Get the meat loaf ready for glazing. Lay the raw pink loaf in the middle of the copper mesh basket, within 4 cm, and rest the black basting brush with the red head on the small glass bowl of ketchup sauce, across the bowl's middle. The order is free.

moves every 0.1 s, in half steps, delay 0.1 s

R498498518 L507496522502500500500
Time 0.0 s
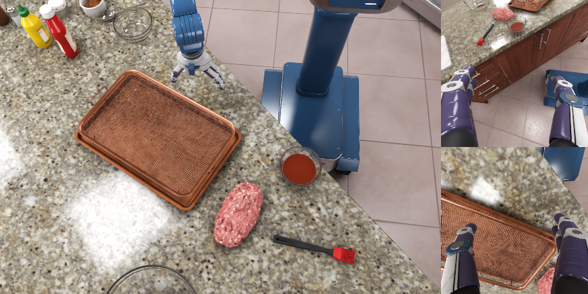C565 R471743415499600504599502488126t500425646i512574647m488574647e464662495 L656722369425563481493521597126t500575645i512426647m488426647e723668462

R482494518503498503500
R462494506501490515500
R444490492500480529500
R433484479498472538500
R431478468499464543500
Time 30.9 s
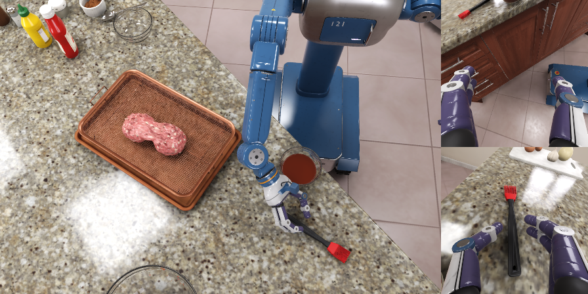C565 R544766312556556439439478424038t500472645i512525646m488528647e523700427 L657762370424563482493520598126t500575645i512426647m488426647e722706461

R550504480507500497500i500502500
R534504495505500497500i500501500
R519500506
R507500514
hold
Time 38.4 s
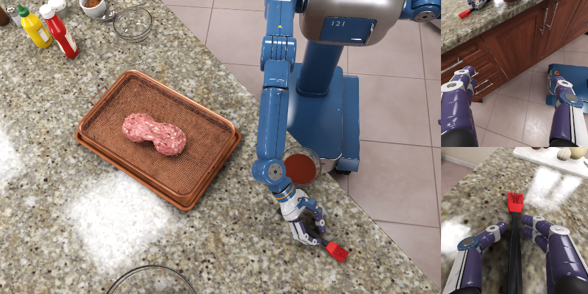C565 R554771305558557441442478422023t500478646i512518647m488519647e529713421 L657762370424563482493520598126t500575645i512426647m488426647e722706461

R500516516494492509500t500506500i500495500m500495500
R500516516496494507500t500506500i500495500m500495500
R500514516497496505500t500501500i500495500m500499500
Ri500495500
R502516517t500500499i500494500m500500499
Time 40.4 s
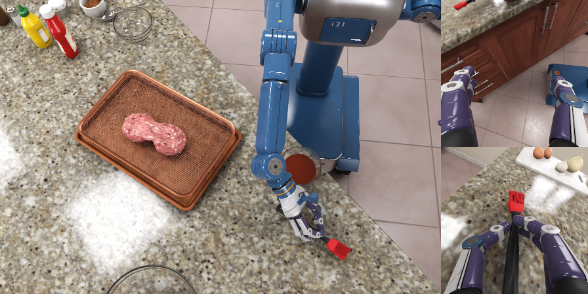C565 R553764306557557441448470420008t500485645i512505645m488515647e529708422 L657762370424563482493520598126t500575645i512426647m488426647e722706461

R500468529
R499450541498500500500t500505498
R498446555m500494498
R496448571500500500500
R494456581t500506498i500499499m500492497
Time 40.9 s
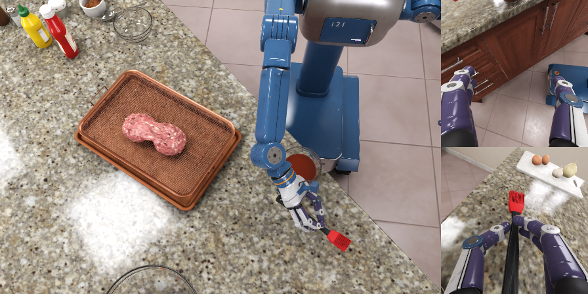C565 R552756312557557440448469421008t500485645i512505645m488515647e529696428 L657762370424563482493519598126t500575645i512426647m488426647e722706461

R494472589500500500500t500507498i500498499
R494484593t500508497m500491497
R492490592t500508497i500497499m500490496
R492494590t500509496m500489496
R492504590
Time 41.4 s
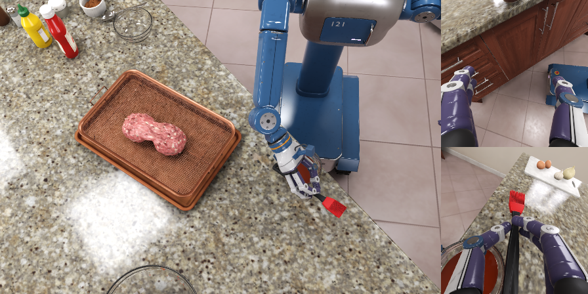C565 R550749333556556439447468421006t500486645i512503644m488515647e528676444 L657762370424563482493519598126t500575645i512426647m488426647e722706461

R493516585m500488496
R494530562i500499500
R497538542
R498536526t500507498i500501500m500489496
R500526516t500503499i500503501m500491497
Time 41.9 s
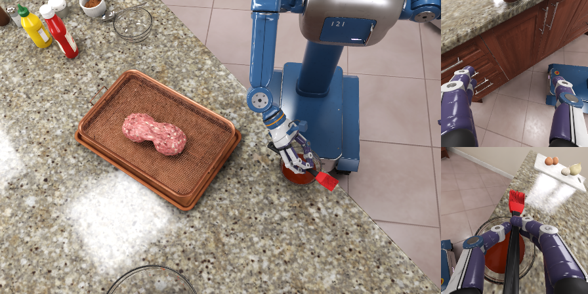C565 R548755351556557440447469421005t500487645i512501644m488516647e523670453 L657762370424563482493520598126t500575645i512426647m488426647e722706461

R500514510t500502499i500504501m500492497
Rt500503499
Rt500504499
Rt500505498i500499500
R502502502500502500500i500499500m500493498
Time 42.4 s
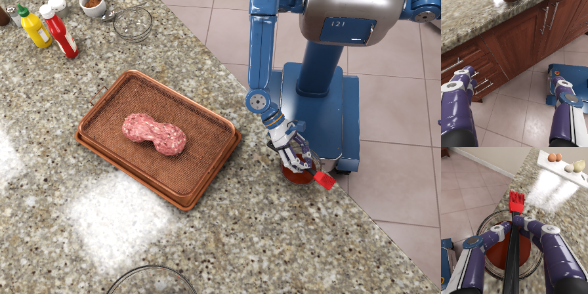C565 R548758353556557440447469421007t500486645i512505645m488515647e522670453 L657762370424563482493520598126t500575645i512426647m488426647e722706461

Rt500501499m500498499
Rt500498500i500502500m500501500
Rt500496500i500504500m500503500
Rt500495500i500506500m500505500
R501498504t500486500i500519501m500513499
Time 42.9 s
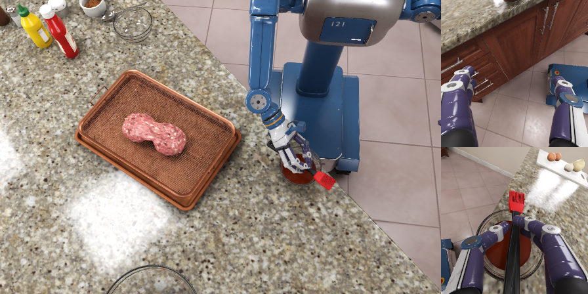C565 R548759352556557440447469421012t500483645i512506644m488518647e522670452 L657762370424563482493520598126t500575645i512426647m488426647e722706461

Rt500489501i500519502m500509500
Rt500492500i500516502
Rt500498500
hold
Ri500502500
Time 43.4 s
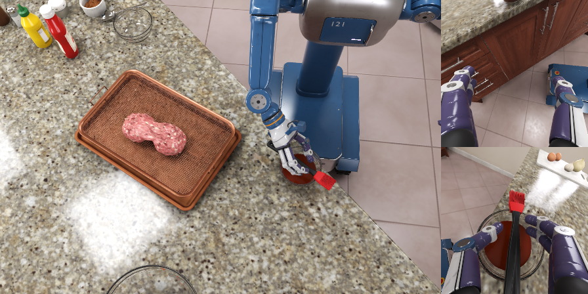C565 R548759352556557440447469421037t500472645i512526647m488527647e522670453 L657762370424563482493520598126t500575645i512426647m488426647e722706461

R499498504500502498500
R499496504503502497500
R499496504505504495500
R502498502508506494500
R502498502508508494500
R502498502506508493500
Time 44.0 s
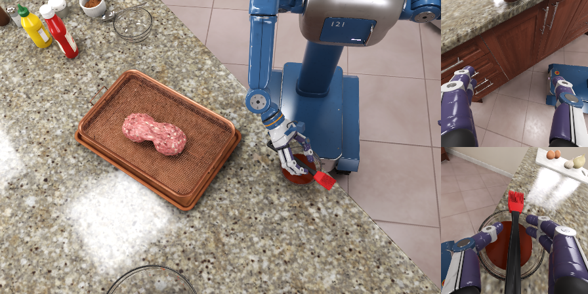C565 R548758352556557440444474422038t500472645i512527647m488527647e522670453 L657762370424563482493520598126t500575645i512426647m488426647e722706461

R499496504504506493500
R499494504503504495500
R499482504
R499466504
R496446509500500500500
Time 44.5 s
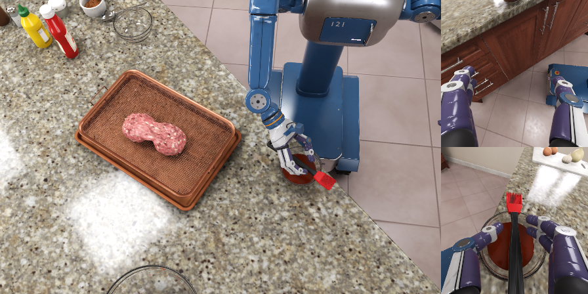C565 R548757352556557440439480423038t500472645i512527647m488527647e522670453 L657762370424563482493520598126t500575645i512426647m488426647e722706461

R491432514
R480424524
R473424531
R470430532
R473444529
